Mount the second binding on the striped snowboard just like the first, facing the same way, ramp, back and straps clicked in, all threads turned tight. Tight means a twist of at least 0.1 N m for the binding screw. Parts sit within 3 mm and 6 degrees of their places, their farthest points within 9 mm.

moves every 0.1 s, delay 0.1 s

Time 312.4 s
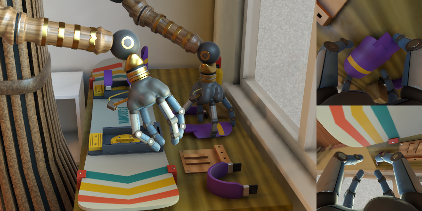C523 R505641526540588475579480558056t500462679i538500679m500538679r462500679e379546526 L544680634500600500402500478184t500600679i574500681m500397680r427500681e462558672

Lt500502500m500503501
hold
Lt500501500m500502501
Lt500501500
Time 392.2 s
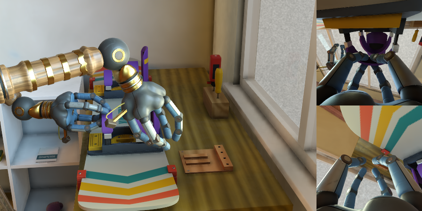C523 R504641526547588507511486598032t500474679i526500679m500526679r474500679e377580476 L454649590599501485510570571015t500517678i516500678m500482678r483500678e317572619

Lt499491495
Lt499491495
Lt499488493i485495491m503516491r518504489
L499501501t499479486i471495480m503529480r532503478
L499504501t499471479i460496468m502540468r542503466
L499507500t499471479m503540468r542503466e506504505
L499509500t499472479e507504505
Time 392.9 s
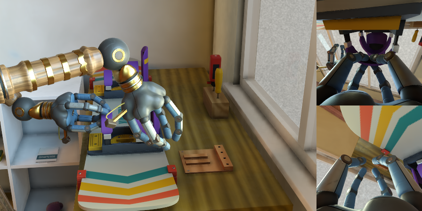C523 R504641526547588507511486598032t500474679i526500679m500526679r474500679e377580476 L454651590599501485510570571012t500515676i514501677m499484677r484499677e318573620

L499508501t498473480i463495470r542504466e507503501
L499507501t498473480e506502499
L499506500t498473480e505503500
L498507501t498473480m504540468r542505465e504503500
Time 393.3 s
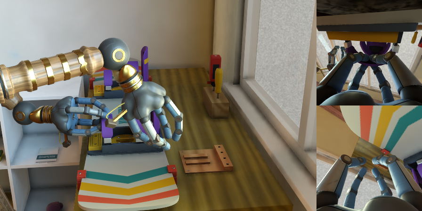C523 R504641526547588507511486598032t500474679i526500679m500526679r474500679e377580476 L455653590599500485511570571011t500514676i514500677m498483677r484498677e321574621

L498508501t498474481e504502499
L498508500i461500467m502541467r542502466e503502499
Le502502500
L497508501
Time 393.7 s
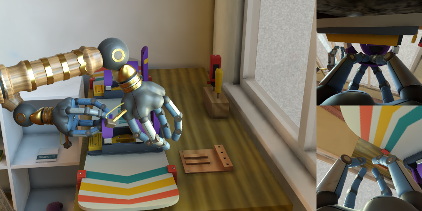C523 R504641526547588507511486598032t500474679i526500679m500526679r474500679e377580476 L455654589599499485512570571010t500513675i511501675m498483677r483497677e322575621

hold
hold
L497504500
L497501500
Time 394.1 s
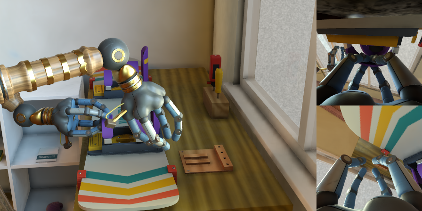C523 R504641526547588507511486598032t500474679i526500679m500526679r474500679e377580476 L455654590599499485512570571010t500513675i510502675m498483677r484497677e322575621

L498499500
L498497501
L498497501
L498497501i464497469m502540468r541502467
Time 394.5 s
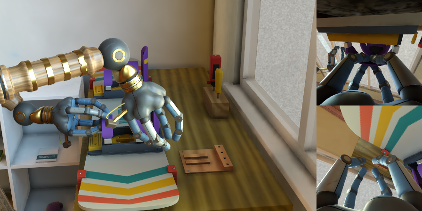C523 R504641526547588507511486598032t500474679i526500679m500526679r474500679e377580476 L455653590599501485510570571010t500514676i511503675m498484677r484498677e320574621

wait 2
L498498501t500486491i480498486m501522486r523501485
L498499501t500501500i499500500m500501500r501500500
Li501500500m500499500r499500500
Lt500501500i501500500m500499500r499500500
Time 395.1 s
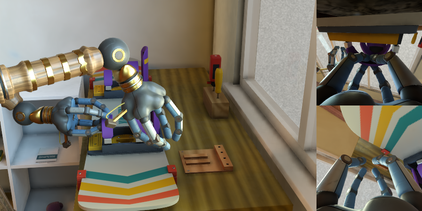C523 R504640526547588507511486598032t500474679i526500679m500526679r474500679e377580476 L454653589599501485510570571015t500516677i513503677m498482678r482498678e320574621

Lt500501499i501499499m501499499r499500499
Lt500502499i502499499m501498499r499500499
Lt500507501i510498501m501494500r495501500
Lt500509502i513497502m502492501r493502501
Lt500510503m502495502r495502501
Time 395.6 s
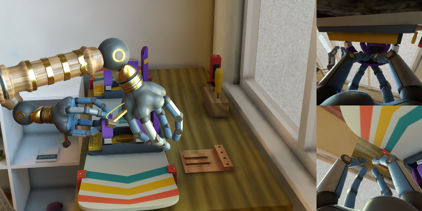C523 R504641526547588507511486598032t500474679i526500679m500526679r474500679e377580476 L454653590599501485510570571027t500523677i521501677m499476677r477499678e320574621

L499500500t500503502i505499502
Lt500500501
Lt500498500
L498499500t500502499i503499500m500497500r496500500
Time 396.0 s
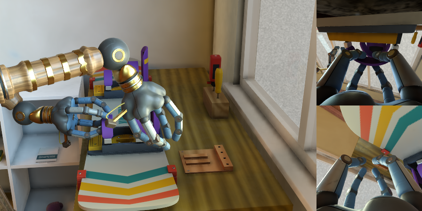C523 R504641526547588507511486598032t500474679i526500679m500526679r474500679e377580476 L454653590599501485510570571033t500526679i526501679m500474679r475500678e320574621

L494499501t500509500i509499500m500492500r490500500
L489500501t500513500i513500500m500487500r486500500
L483500502
L478500503
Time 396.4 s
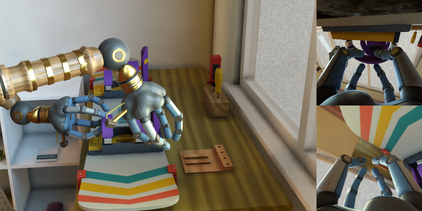C523 R504641526547588507511486598032t500474679i526500679m500526679r474500679e377580476 L449653590599501485510570571057t500538679i538500679m500462679r462500678e317573621

L476499503
L476497503
L476490503
L477482502
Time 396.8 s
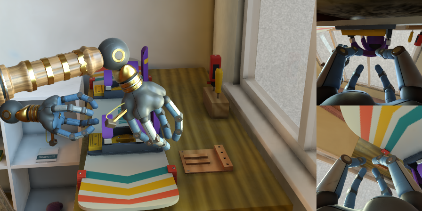C523 R504641526547588507511486598032t500474679i526500679m500526679r474500679e377580476 L439650592599501485510570571059t500539679i539500679m500461679r460500678e310569622

L480480502
L485483502
L493490501
hold
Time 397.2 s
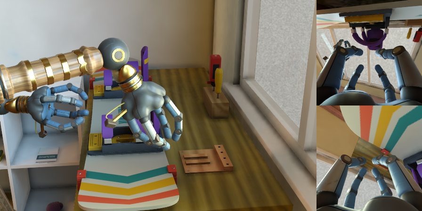C523 R504640526547588507511486598032t500474679i526500679m500526679r474500679e377580476 L433644593599501485510570571059t500539679i539500679m500460679r460500678e301563623

hold
hold
hold
hold
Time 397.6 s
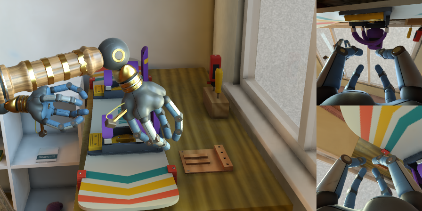C523 R504641526547588507511486598032t500474679i526500679m500526679r474500679e377580476 L434644593599501485510570571059t500539679i539500679m500460679r460500678e302563623

hold
hold
hold
hold
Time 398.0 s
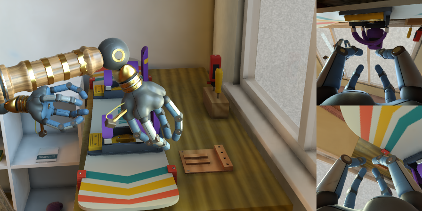C523 R504641526547588507511486598032t500474679i526500679m500526679r474500679e377580476 L434644593599501485510570571059t500539679i539500679m500460679r460500678e302563623

hold
hold
hold
hold
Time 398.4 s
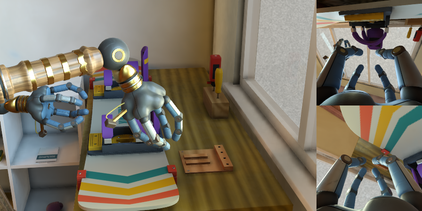C523 R504641526547588507511486598032t500474679i526500679m500526679r474500679e377580476 L434644593599501485510570571059t500539679i539500679m500460679r460500678e302563623

done
